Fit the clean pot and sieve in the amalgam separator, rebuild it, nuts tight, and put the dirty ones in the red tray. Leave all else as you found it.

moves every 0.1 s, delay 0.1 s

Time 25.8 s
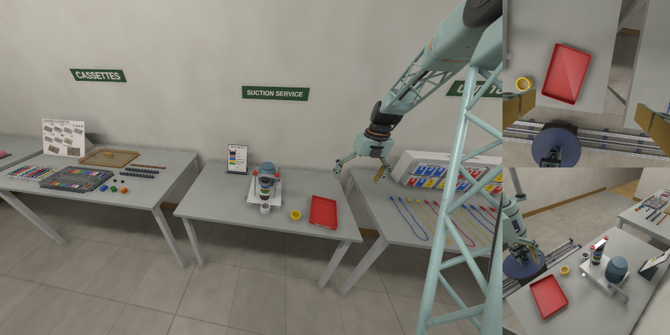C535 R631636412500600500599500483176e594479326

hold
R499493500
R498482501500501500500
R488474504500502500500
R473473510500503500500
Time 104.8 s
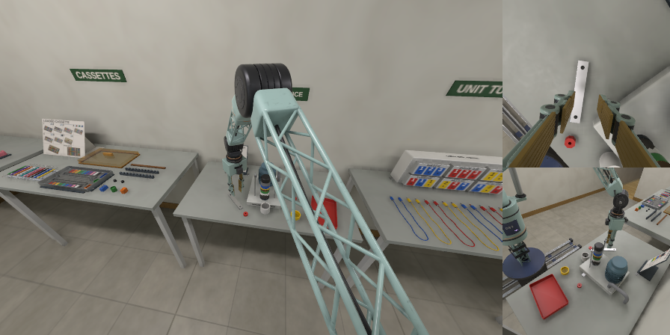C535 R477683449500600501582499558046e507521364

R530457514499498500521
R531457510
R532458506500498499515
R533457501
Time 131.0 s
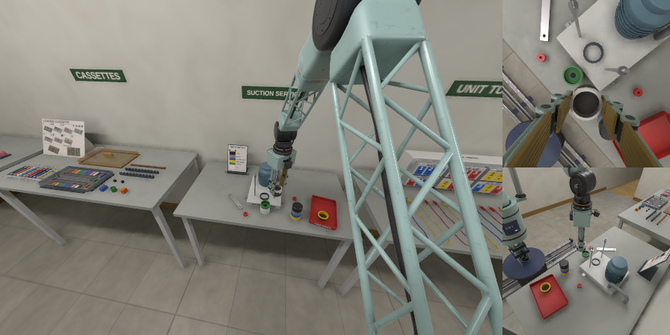C535 R539658422499600501584501554056e543486343

R560506496499506498500
R560510499499507498500
R559513502500507499500
R558516504500507499500
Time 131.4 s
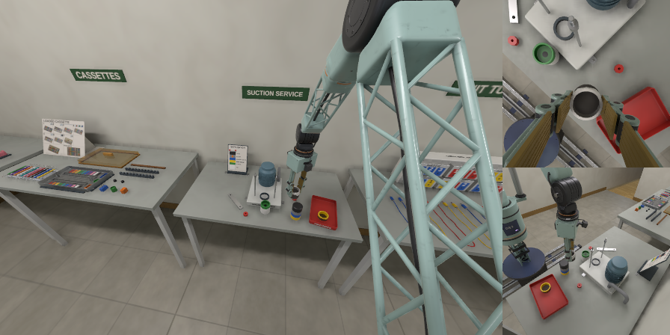C535 R560661421499600500588501547056e558487344

R557519505500507498500
R556523507500507498500
R555524508501507498500
R553528509501507498500
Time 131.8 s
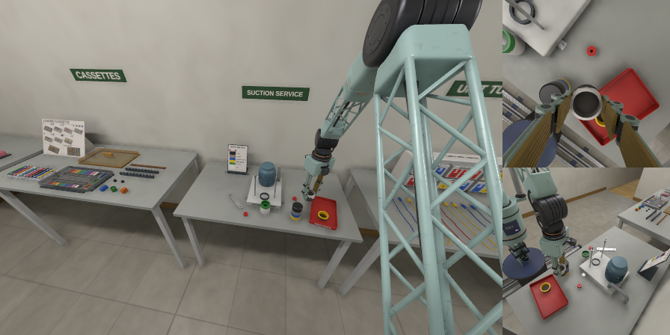C535 R587670423499600499593502537056e572493349

R550530511501506498500
R547535513501506498500
R542538514501505498500
R531536512501504498500
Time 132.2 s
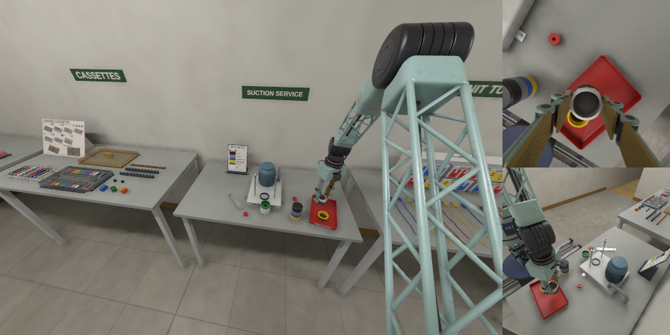C535 R607683427499600499596502528056e586505356

R519530509
R508522504502501498500
R502515502
R500508500
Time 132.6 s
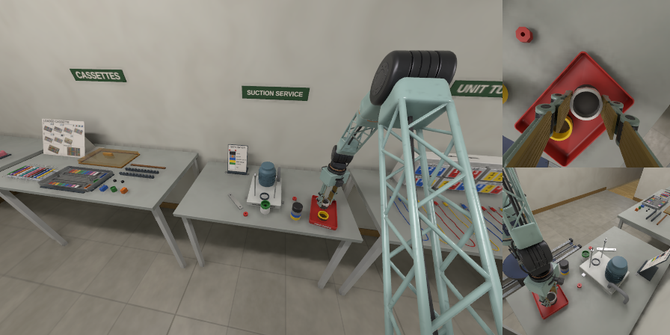C535 R614694430499600499597501525056e593516362

hold
hold
R500501500500500500510
R500501500500500500507
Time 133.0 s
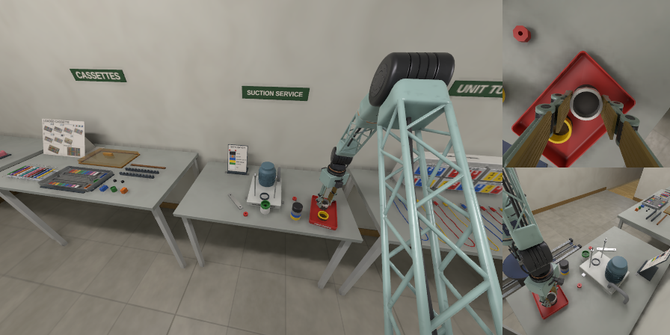C535 R614696430500600500597500525056e593517362

hold
hold
R500494500500500500512
R500484500
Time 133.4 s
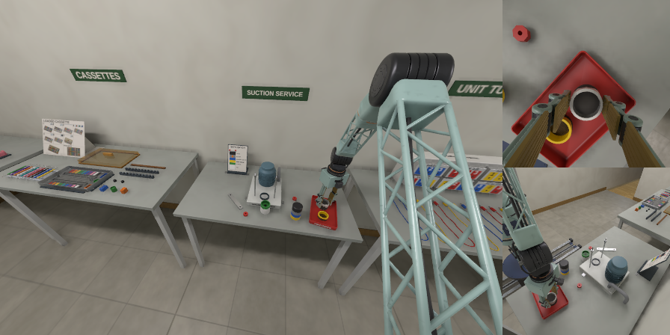C535 R614696430500600500597500525063e593517362

R499473500
R498468500500501500500
R492467500500502500500
R481467498499503500500
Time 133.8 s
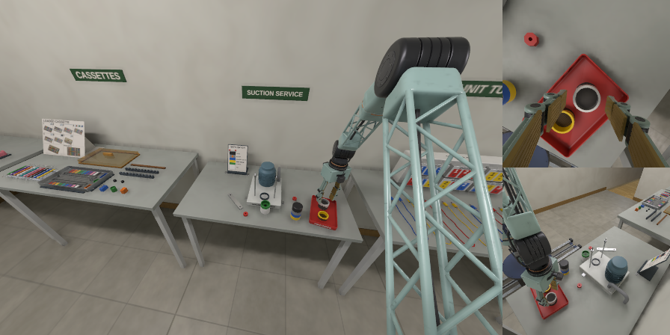C535 R613684430500600501597500525078e591510358

R468469498499504500500
R457473497499505500500
R451479496499506500500
R448485496499507501500
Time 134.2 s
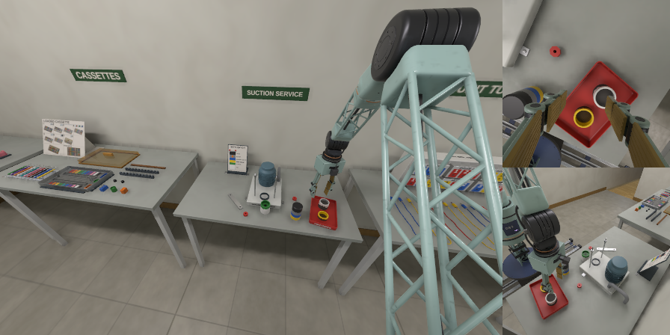C535 R601673430500600501598499519078e582501353

R447490496499507501500
R446494496499507501500
R445497495499508501500
R446500496500508501500
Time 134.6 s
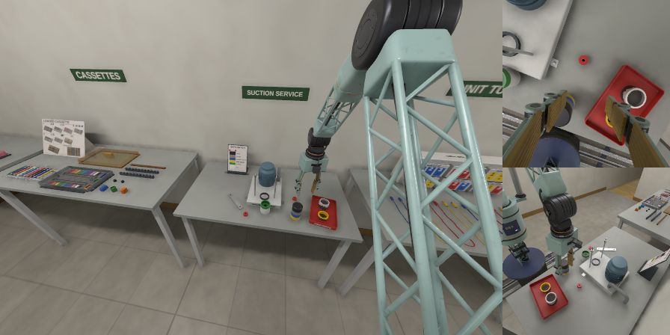C535 R579668428501600500600499509078e568495350

R445502496500507502500
R445504496500507502500
R446507496499507502500
R446509495499507501500
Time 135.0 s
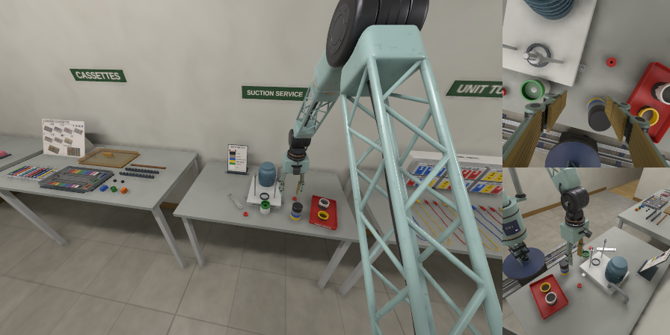C535 R553669426501600500600499496078e554493350

R447511496500507501500
R447512496500506501500
R453514496500505502500
R461514497500503502500
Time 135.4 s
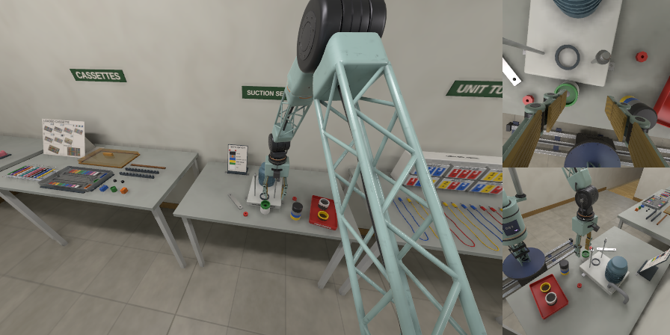C535 R530674424502600500599498486078e540496352

R475513498500502502500
R488513499
R497511499
R500506500
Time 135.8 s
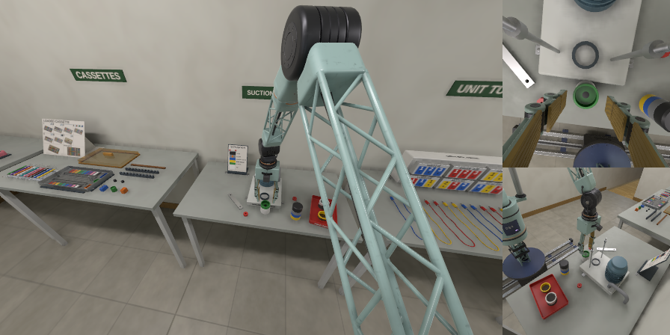C535 R521679423501600500599499484078e532500354

hold
hold
hold
R500508500
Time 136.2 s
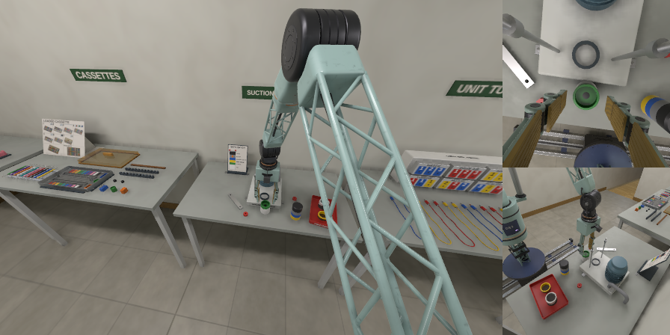C535 R521680424500600500599500484078e532501355

R500516500
R500523500
R500523500
R500524500
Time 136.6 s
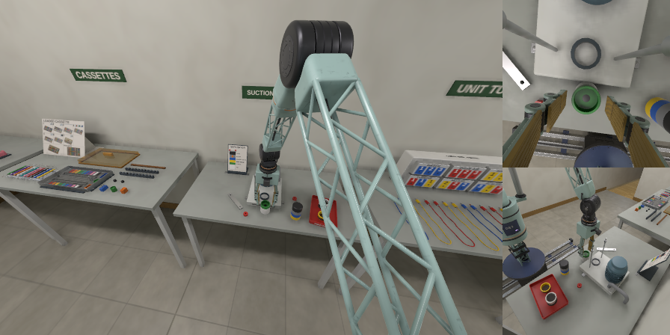C535 R521687424500600499599500484078e532504358

R500522500
R501517500
R500513500501500500471
R500506500
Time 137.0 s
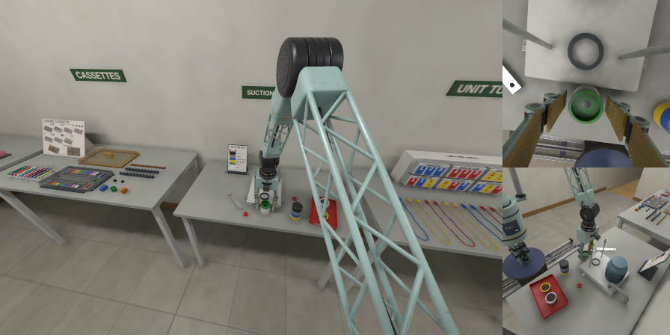C535 R521696424500600499599500484078e531510362

hold
R500500500
hold
hold
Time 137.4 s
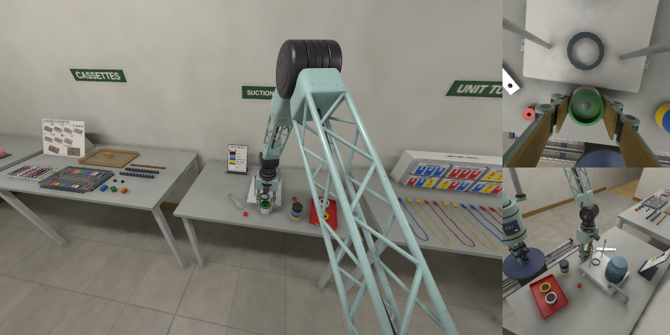C535 R521696424500600500599500484056e531511363

R500499500
R500490500
R500480500500500500490
R500473500
R500472500499497500500
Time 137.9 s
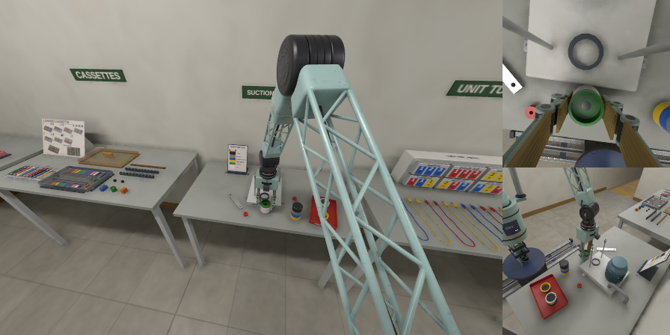C535 R521693424500600500599500484056e531508361

R499475500499483500500
R496476502500469500500
R490479508500463500500
R486480515499463500500
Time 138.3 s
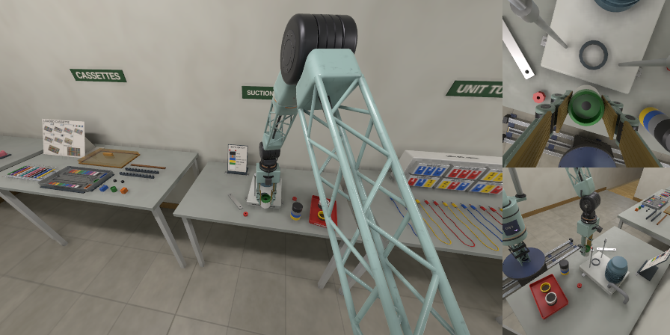C535 R521683424500600500600500500056e532501355

R486486526499466499500
R490494536500472500500
R502505541501481501500
R514514539501489501500
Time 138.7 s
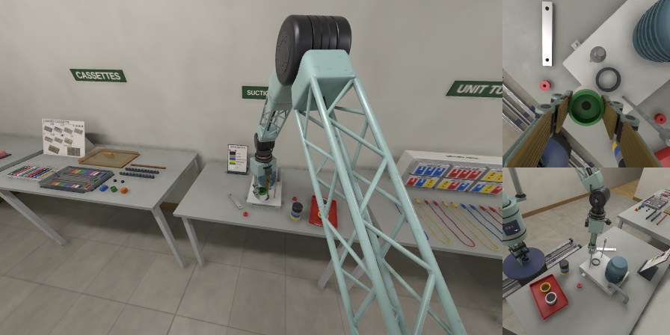C535 R516676432501600499586500550056e529504357

R517518528502495501500
R514516516
R508509506
hold
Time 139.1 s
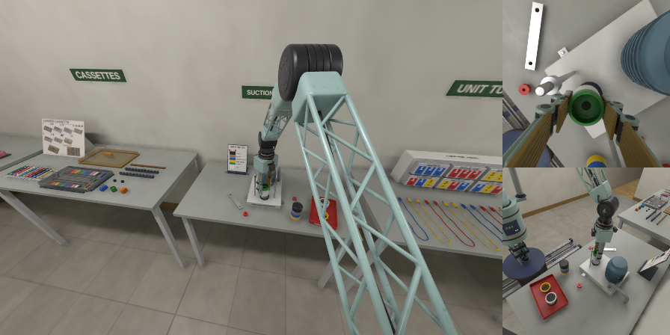C535 R521681446500600498578502563056e533514365

hold
hold
R500503500
R500505501
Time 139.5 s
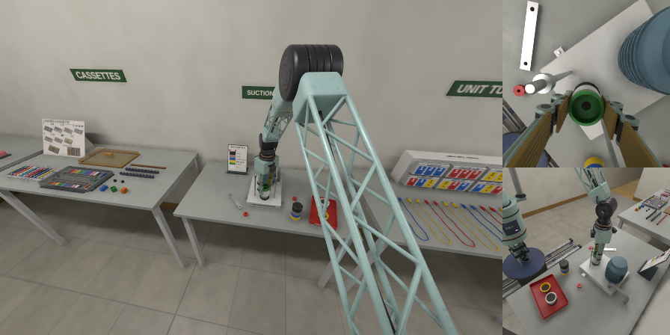C535 R521682446500600500578500562056e533513365

R500507501
R500506500
R500505500
R500505500
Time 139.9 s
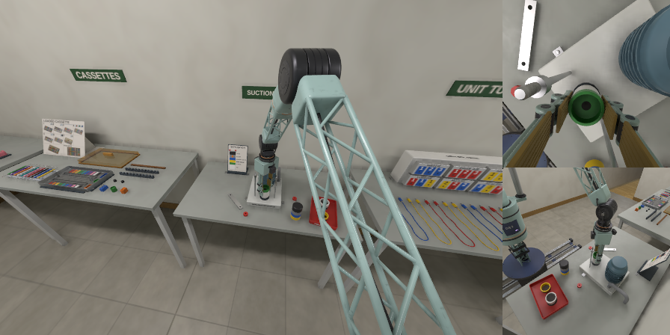C535 R521685447500600500578500562056e533515366

R500505500
R500506500
hold
hold
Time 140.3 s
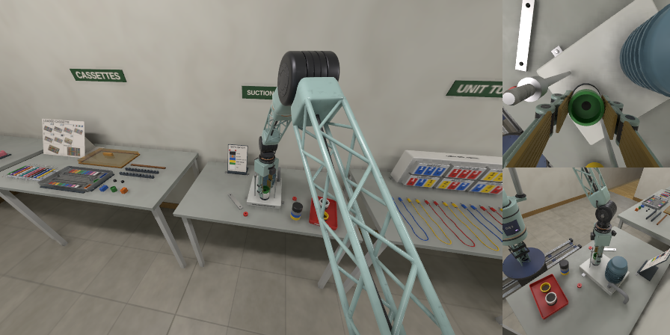C535 R521687447500600500578500562056e533516367

R500502499500500500510
R500502499500500500507
hold
hold
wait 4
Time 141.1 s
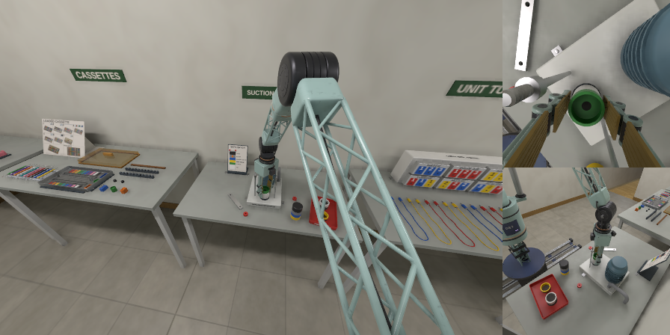C535 R521688446500600500578500562063e533517367

R500497501500500500515
R500488500
R500476500
R500464500
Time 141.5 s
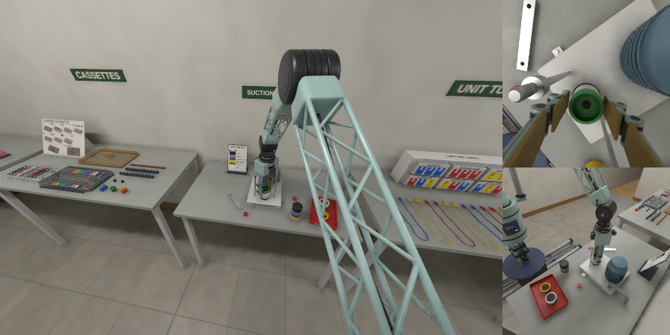C535 R522684446500600500578500562073e533515366

R502459501
R510460504
R521465506
R533474498
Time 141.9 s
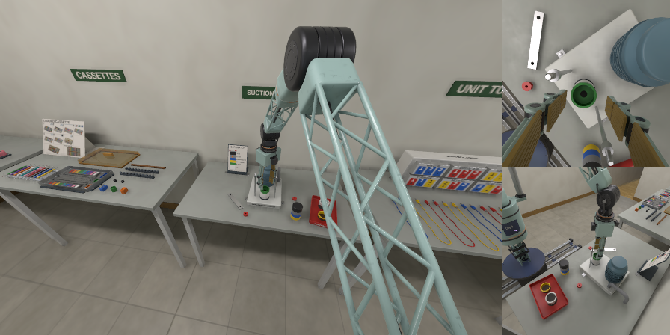C535 R524668448500600501578500562078e535506360

R542481486
R545490474
R545497467
R542503461
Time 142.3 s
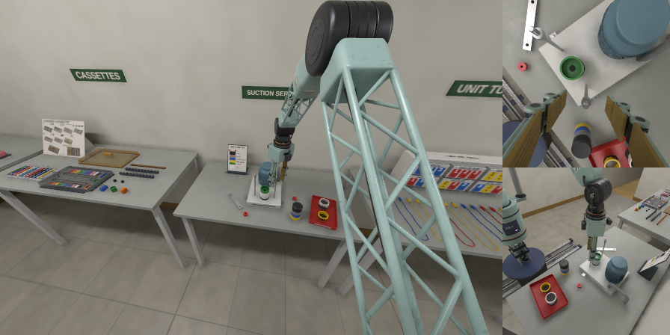C535 R541661440499600500578500562078e545498354

R540506458
R538509457
R536512458
R529514464
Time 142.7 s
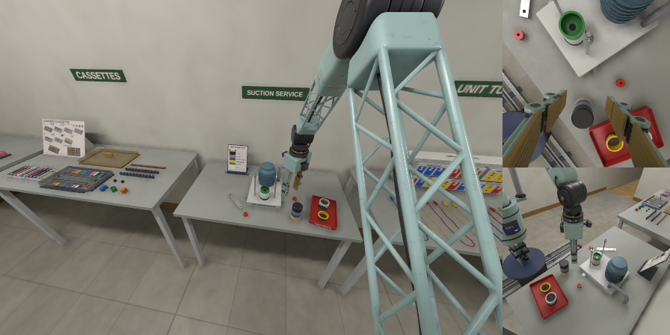C535 R558664423499600501578500562078e555490347

R522514470
R513514483
R506514493
R500510499
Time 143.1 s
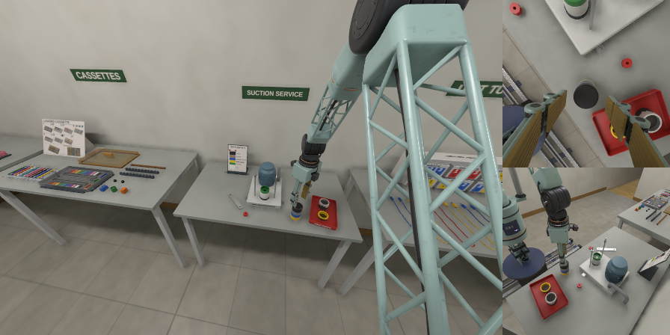C535 R566670413499600501578500562078e561488344

hold
hold
hold
R500510500
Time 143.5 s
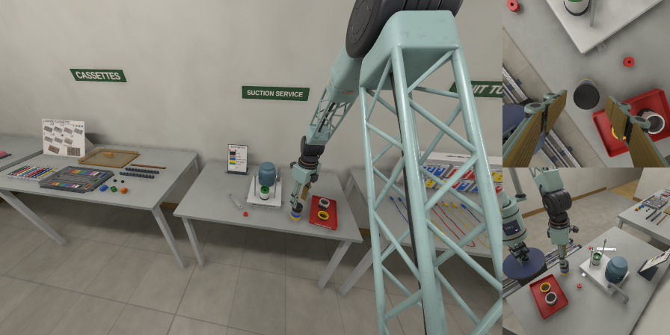C535 R566671412500600500578500562078e561489346

R501521500
R501530500
R500530500
R500531500
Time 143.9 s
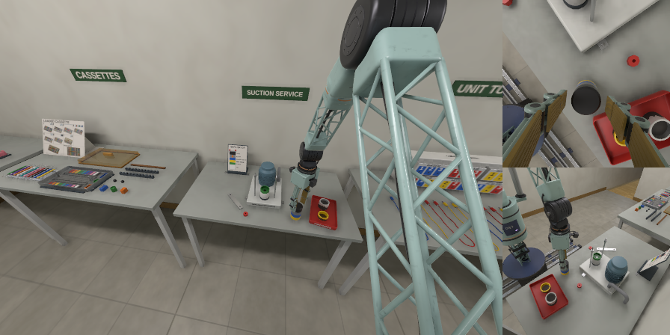C535 R566680412500600499578500562078e561494351

R500532500
R500531500
R500529500
R500523500
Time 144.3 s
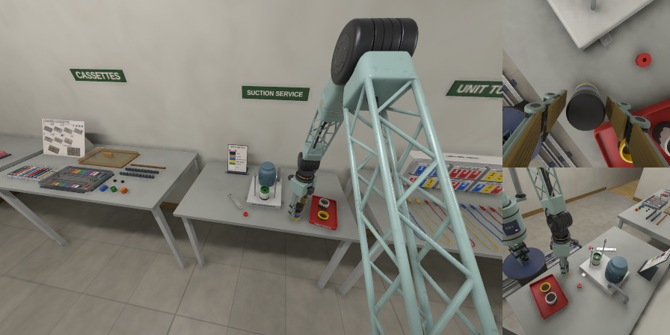C535 R566694412500600499578501562078e562503358

R500517500
R500509499
hold
hold
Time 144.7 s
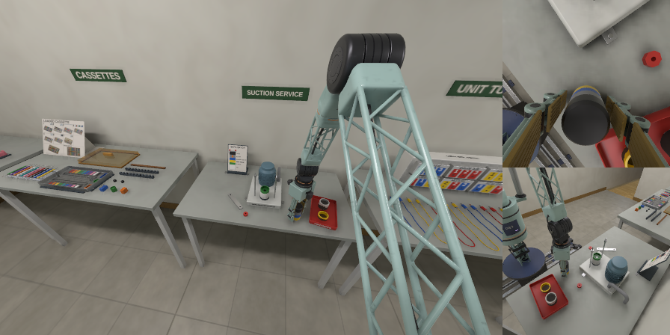C535 R566700412500600499578500562078e562509362

R500499500501500500471
hold
R500500500500500500500
hold
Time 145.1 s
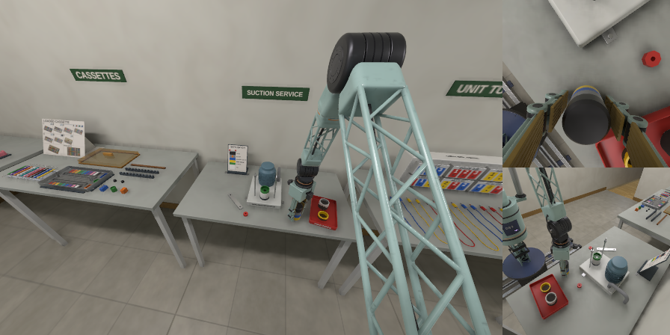C535 R566700412500600500578500562067e562508362

hold
hold
R500498500
R499490500
R497479501500500500490
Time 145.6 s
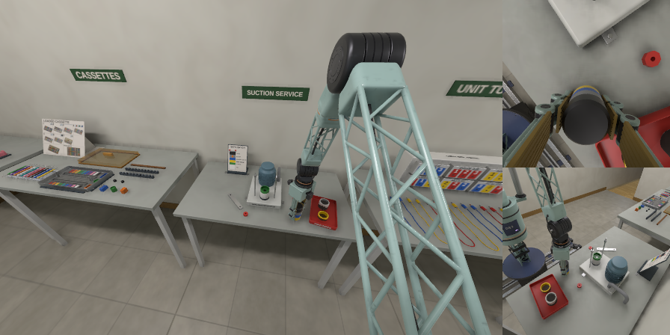C535 R566700412500600500578500562056e562508362

R487469503
R475464506
R464465507
R457469509
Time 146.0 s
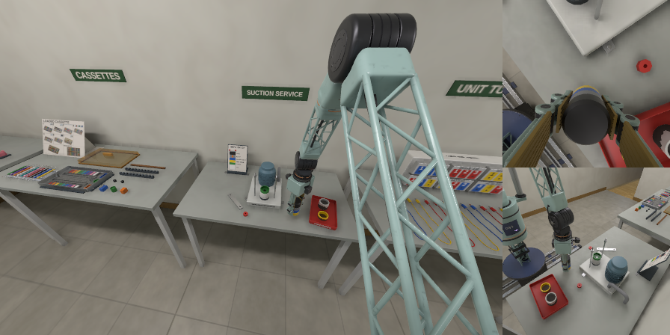C535 R561688413500600501578500562056e558500356

R454474511
R453475513
R453477515
R452479517
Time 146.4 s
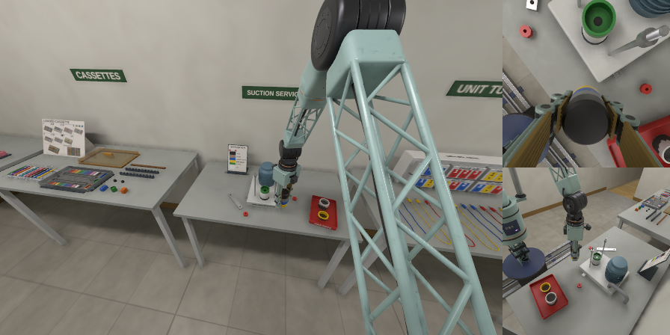C535 R542676418501600500578499562056e545495351

R454481521
R456484526
R465488532
R476493536
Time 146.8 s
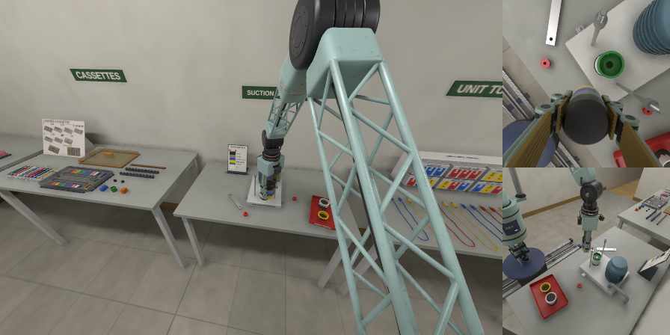C535 R523668427501600500578499562056e534495350

R493499538
R507505537
R514509528
R514510517
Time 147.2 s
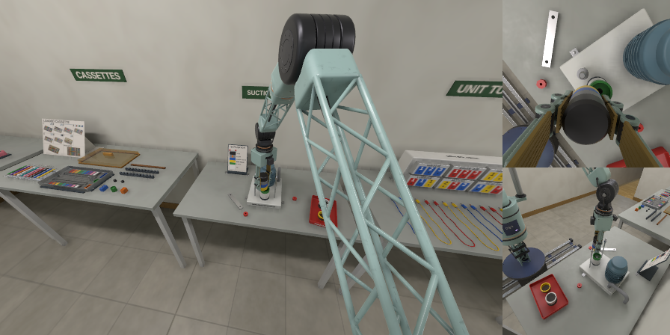C535 R518667442501600498578500562056e532503357

R509506507
R505502502
hold
hold
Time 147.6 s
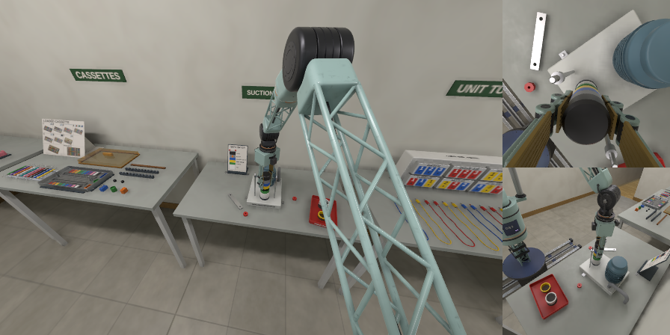C535 R521670447500600500578500562056e534506360

R500503500
R501505500
R501507500
R501505499
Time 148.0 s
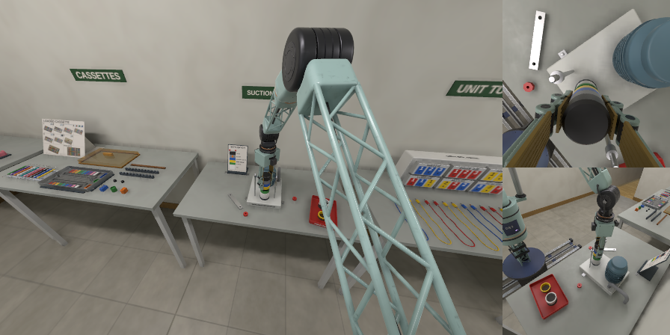C535 R522671446500600500578500562056e534507360

R500505500
R500505500
R500506500
R500505500
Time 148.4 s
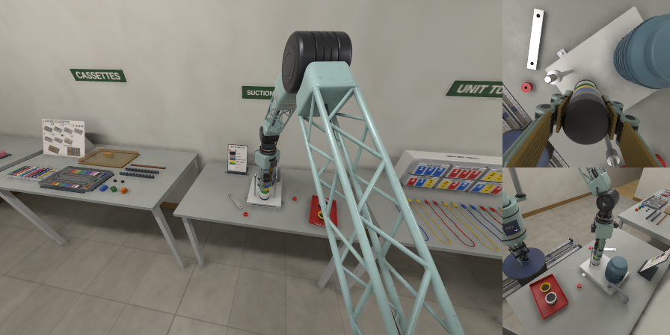C535 R522673446500600500578500562056e534508361

R500503500
hold
hold
R500501500500500500510
R500501500500500500507
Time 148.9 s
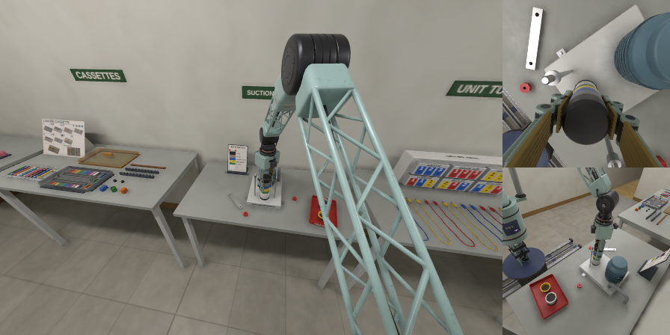C535 R522675446500600500578500562056e534509362

hold
hold
R500493500500500500512
R500482500
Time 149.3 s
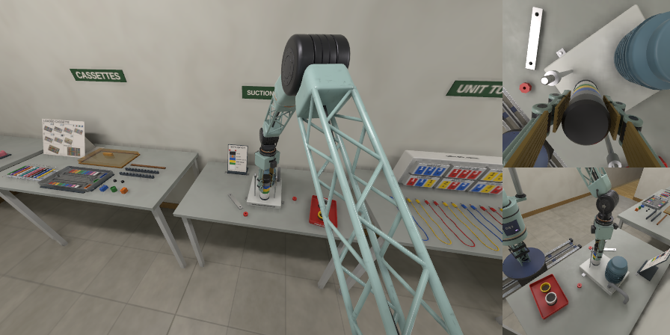C535 R522675446500600500578500562064e534509362

R500469499
R500460500
R500455500
R500455500
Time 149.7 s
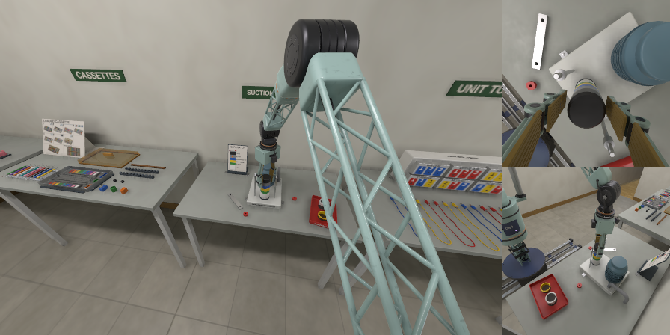C535 R522663446500600501578500562078e535502357

R496458498
R489462495
R477467491
R462474488499501500500
